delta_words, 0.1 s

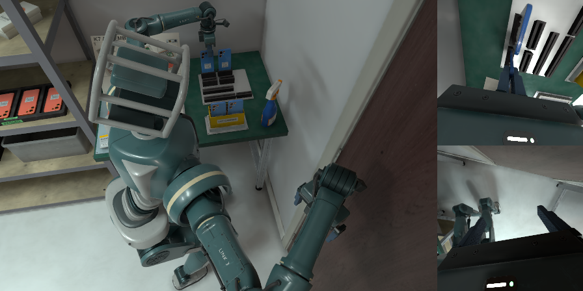R 229 746 290, 0 100 0, 54 0 -84, 110. L -67 866 1155, 0 100 0, 15 0 -99, 7. Base. Camera 1739, -2 81 58, 100 3 0

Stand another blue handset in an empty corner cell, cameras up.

R right 0 L right 1 up 41 tipaway 0 close 7 B500500500
